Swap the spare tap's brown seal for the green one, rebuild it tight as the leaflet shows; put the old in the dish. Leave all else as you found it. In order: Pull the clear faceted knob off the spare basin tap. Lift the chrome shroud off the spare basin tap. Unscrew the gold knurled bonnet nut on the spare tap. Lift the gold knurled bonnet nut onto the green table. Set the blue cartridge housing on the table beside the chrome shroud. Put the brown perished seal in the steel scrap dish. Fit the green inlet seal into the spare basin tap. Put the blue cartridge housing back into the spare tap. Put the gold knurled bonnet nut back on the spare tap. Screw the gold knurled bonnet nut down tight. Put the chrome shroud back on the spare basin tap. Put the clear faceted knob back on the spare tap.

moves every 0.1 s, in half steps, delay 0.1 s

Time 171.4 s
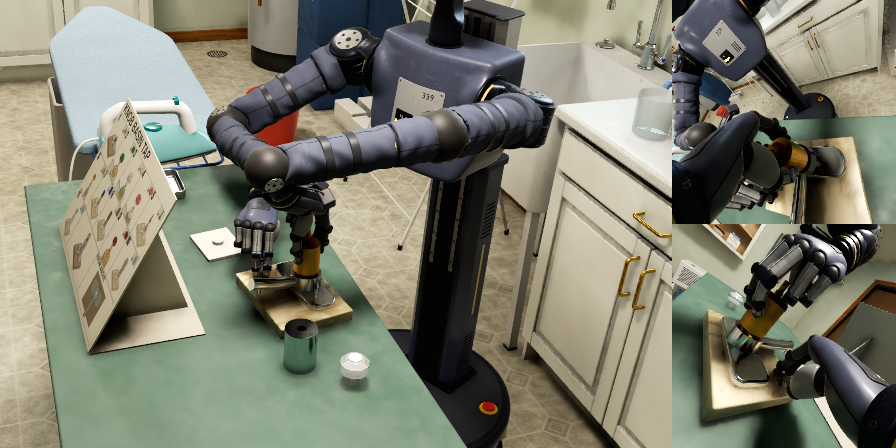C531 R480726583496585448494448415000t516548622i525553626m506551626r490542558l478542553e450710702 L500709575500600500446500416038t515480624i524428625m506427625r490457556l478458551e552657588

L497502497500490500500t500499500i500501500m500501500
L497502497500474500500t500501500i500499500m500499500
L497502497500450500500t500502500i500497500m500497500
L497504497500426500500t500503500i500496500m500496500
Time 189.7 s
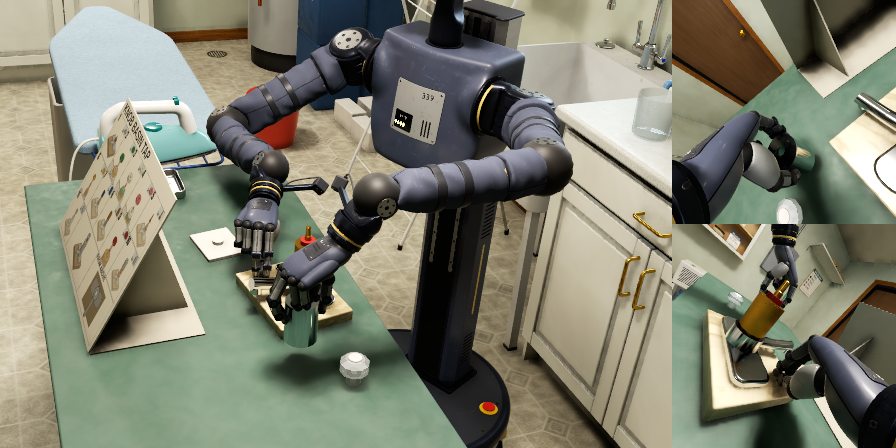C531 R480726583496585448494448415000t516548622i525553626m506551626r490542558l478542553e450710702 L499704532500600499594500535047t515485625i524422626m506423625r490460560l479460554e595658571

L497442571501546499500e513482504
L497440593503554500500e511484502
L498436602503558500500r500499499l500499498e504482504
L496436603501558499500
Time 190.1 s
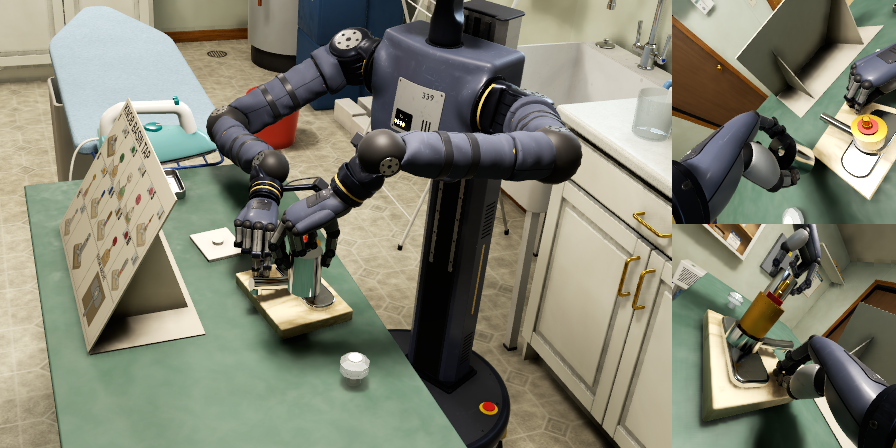C531 R480726583496585448494448415000t516548622i525553626m506551626r490542558l478542553e450710702 L499692547500600500600500504047t515485625i524423626m506423625r490459557l478459552e597655571

L496440595500554500500
L496450581503548500500r500499499
L496472560503538500500
L496496540501526499500
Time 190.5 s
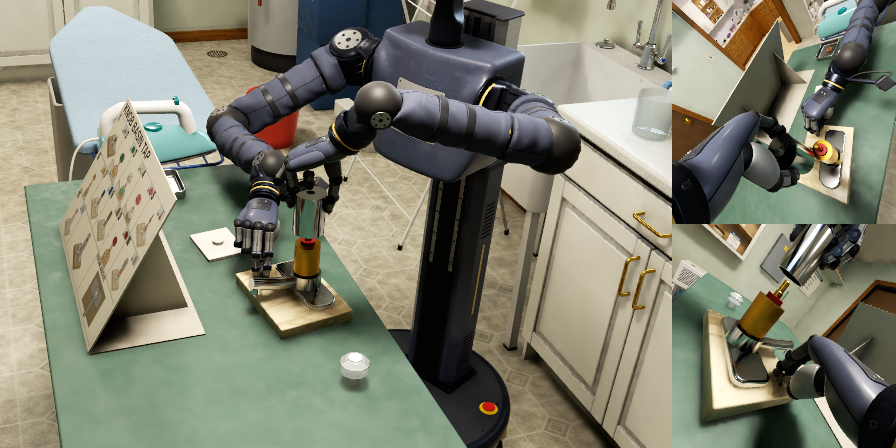C531 R480726583496585448494448415000t516548622i525553626m506551626r490542558l478542553e450710702 L500679568500600500593500464047t515485625i524423626m506423625r490458557l478458551e595651572

L496526521501514499500
L498550511e510514495
L499556501
L497548497
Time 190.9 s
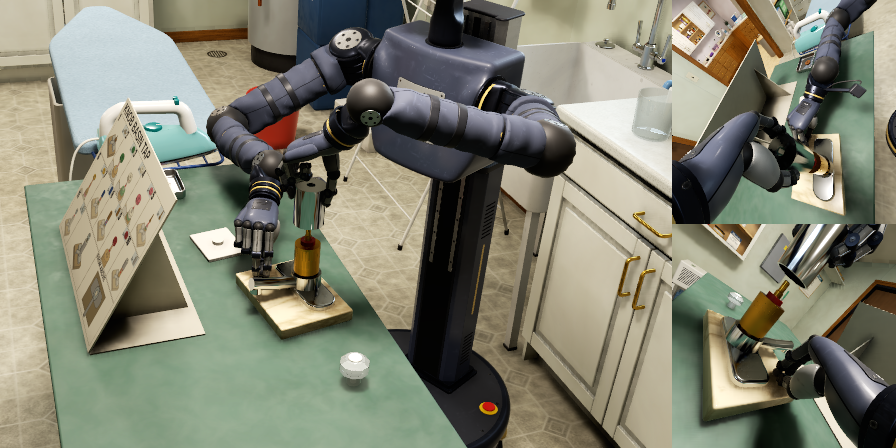C531 R480726583496585448494448415000t516548622i525553626m506551626r490542558l478542553e450710702 L500682575500600500588500453047t515485625i524423626m506423625r490458556l478458551e594653572

L497530497
hold
hold
hold
hold
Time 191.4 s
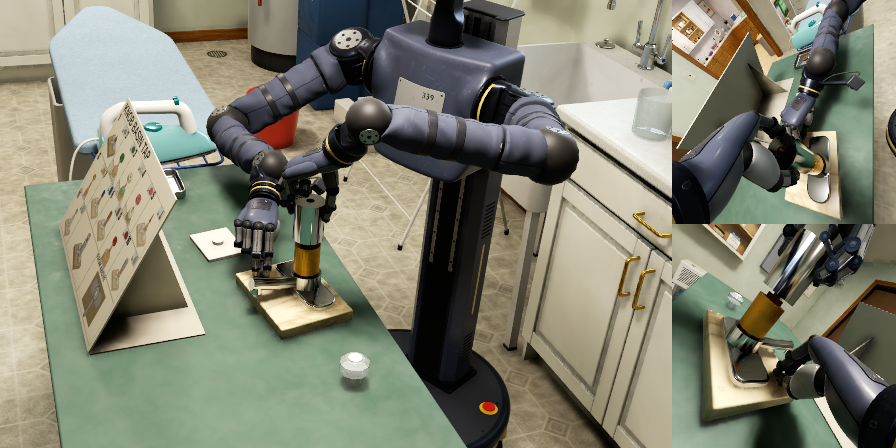C531 R480726583496585448494448415000t516548622i525553626m506551626r490542558l478542553e450710702 L500689575500600500588500453047t515485625i524423626m506423625r490458556l478458551e596656571

L497508494503500500500
L496512493504500498500
L497514494
L498514496
L498512496
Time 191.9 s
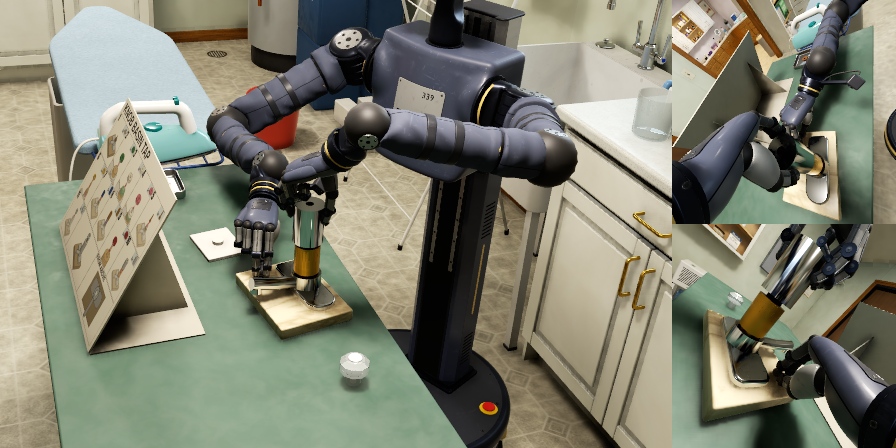C531 R480726583496585448494448415000t516548622i525553626m506551626r490542558l478542553e450710702 L499690575501600502588500453047t515485625i524423626m506423625r490458556l478458551e595657571

L498510496
L497508497
L497508497
hold
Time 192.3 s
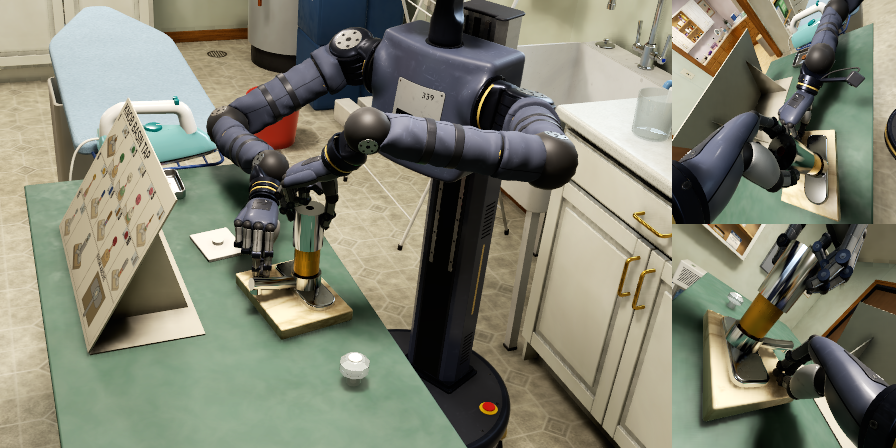C531 R480726583496585448494448415000t516548622i525553626m506551626r490542558l478542553e450710702 L499692575501600501588500453047t515485625i524423626m506423625r490458556l478458551e595658571

L498504496
hold
hold
L498514496t501479496i499510498m500509498
L498526496t503464490i499518496m499517495r500500501l501501501
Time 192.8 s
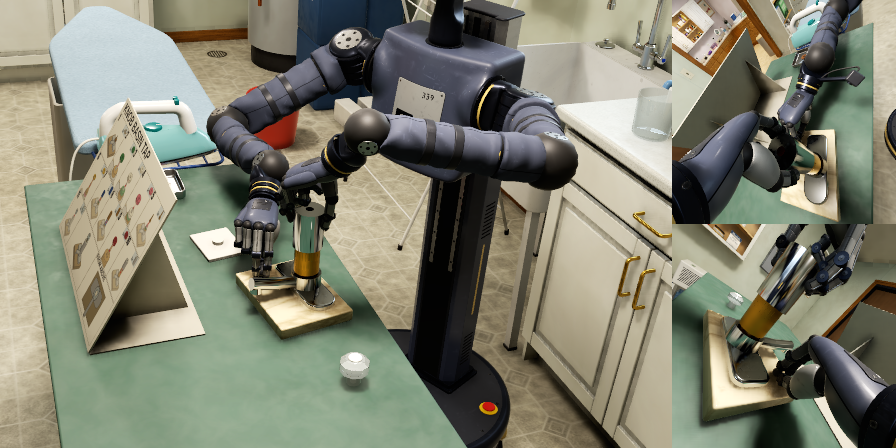C531 R480726583496585448494448415000t516548622i525553626m506551626r490542558l478542553e450710702 L499693575501600501588500453047t515485625i524423626m506423625r490458556l478458551e596658571

L498532496t505451480i498526493m499524491
L496530496t506451480r499499500
L496530496t506450479i497527492m500526490
L497532497l500499499e501508499
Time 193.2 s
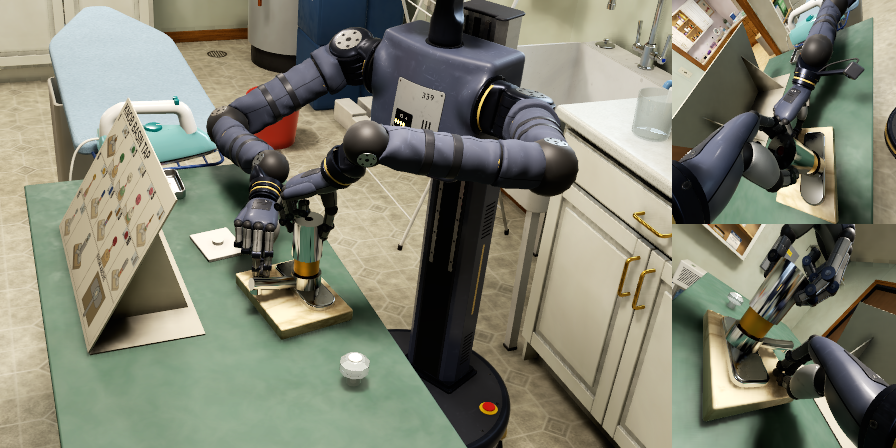C531 R480726583496585448494448415000t516548622i525553626m506551626r490542558l478542553e450710702 L499698575501600502588500453045t515483624i525423625m506424625r490458557l479459552e596661570

L498532496e501506499
L498530496
L497526497
L499524499
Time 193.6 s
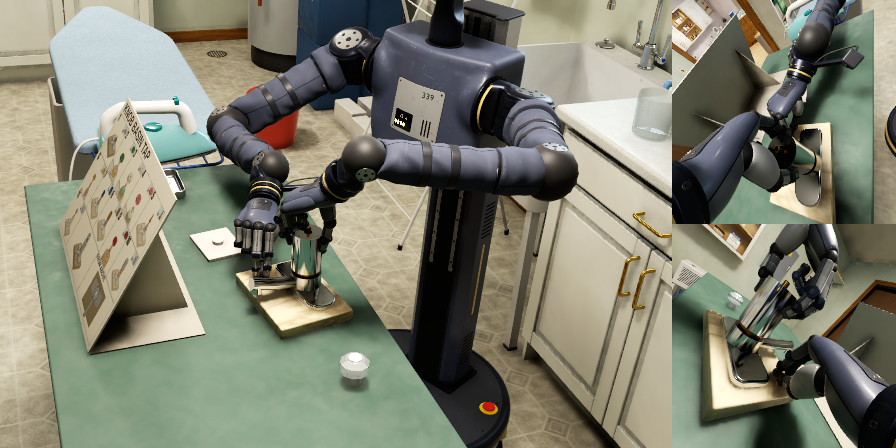C531 R480726583496585448494448415000t516548622i525553626m506551626r490542558l478542553e450710702 L499705575501600502588500453044t515483625i526424625m507424625r490457556l478458551e596663570

L497524497
L497532497
L497540497
L498548496
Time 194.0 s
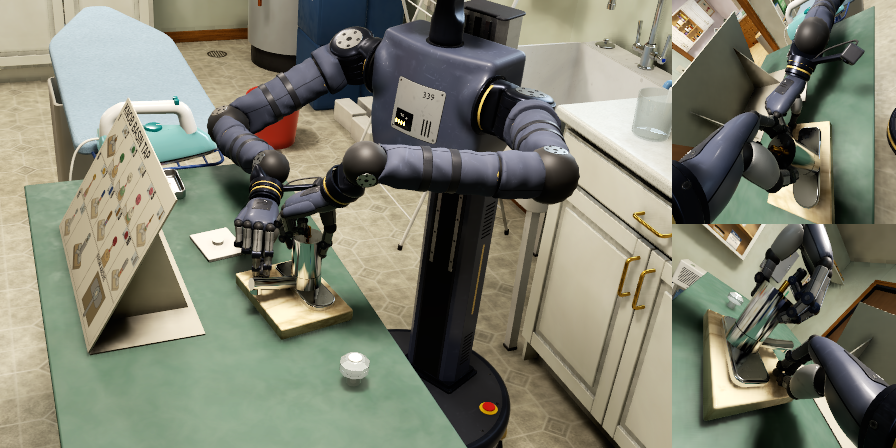C531 R480726583495585448494448415000t516548622i525553626m506551626r490542558l478542553e450710702 L499706575500600501588501453044t514484624i525424625m507425625r490457556l478458551e597664570

L498550496
L498550496
L500550494
L500550494
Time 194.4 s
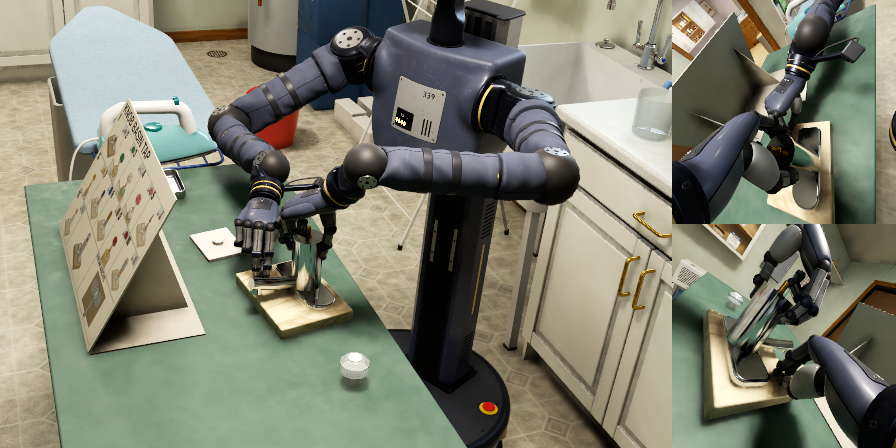C531 R480726583495585448494448415000t516548622i525553626m506552626r490542558l478542553e450710702 L499707575499600501588502453044t514485624i525426624m507426624r490457556l478458551e597665570

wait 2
L500538494t506454484i496520496m499520495r500500499
L500526494t505459488i497517497m499517496
L500514494t504463490i497516498m499515497
L500504494t504466492i498515498m500514497e501490501
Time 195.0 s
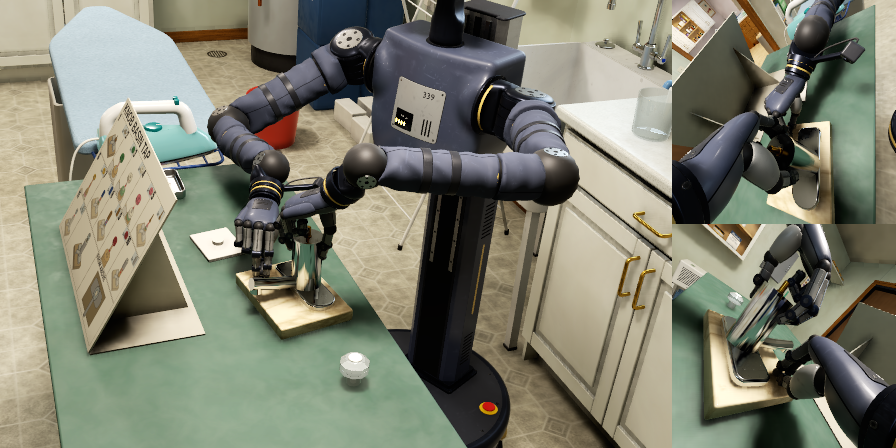C531 R480726583495585448494448415000t516548622i525553626m506552626r490542558l478542553e450710702 L499707575499600501588501453045t513485624i525425625m506426624r490457556l478458551e597665570

L498500496t504468493i498514498
L497496494t504470493m500514496
L498496496t503471493i498514497
L498496496t503472493m499513496
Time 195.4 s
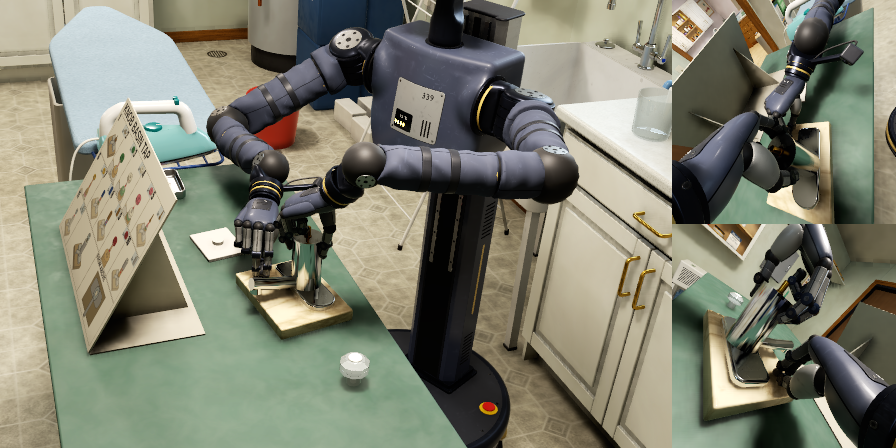C531 R480726583496585448494448415000t516548622i525553626m506551626r490542558l478542553e450710702 L499706575500600502588501453046t514485625i525424625m506425625r490457556l478458551e597664570

Lt503473494i498513498
Lm500513497
Lt502480497i498510499m500510498
L498498496t500493499i499504499m500503499
L498500496t500501500i500499500m500499500
Lt500502500i500498500m500498500
Lt500503500i500497500m500497500
L497500497t500504500i500497500m500497500
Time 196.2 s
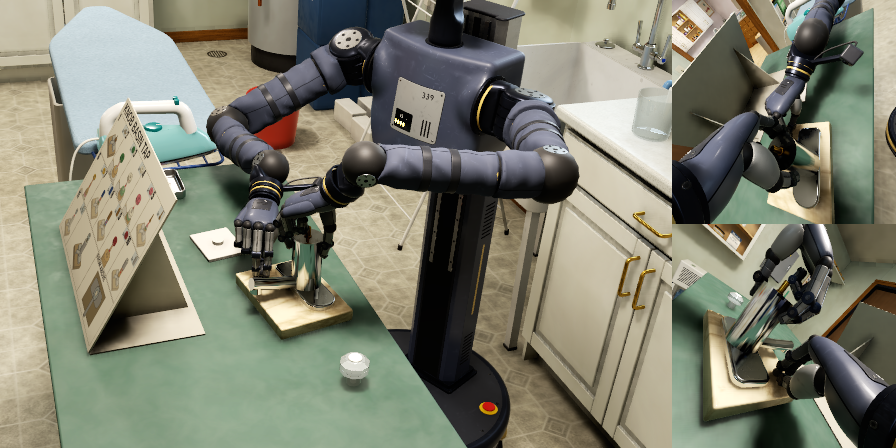C531 R480726583496585448494448415000t516548622i525553626m506551626r490542558l478542553e450710702 L499706575500600502588501453050t514487625i525422626m506422625r490457556l478458551e597663570

L497496497t501509500i499489500m500489500r500502504l500502504
L498478496t501507500i499492500m500492500r500501504l500501503
L498456496t501504500r500502507l501502506
L500438494l500501503
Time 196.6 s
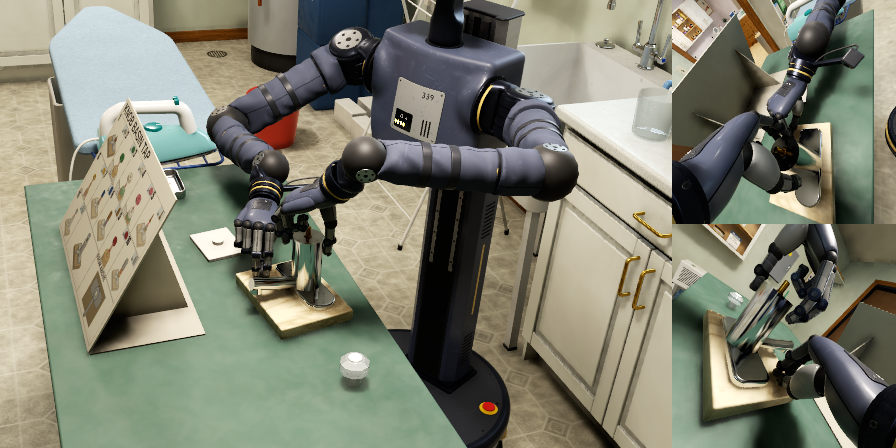C531 R480726583496585448494448415000t516548622i525553626m506551626r490542558l478542553e450710702 L499703575501600501588500453066t515494625i524413626m506414625r490459559l478459553e596662570

L501432490t500499500r500500504l500500503
L508454474500490500500r500500502l500500502e504472504
L513484457500480500500r500500502
L523514431500470500500
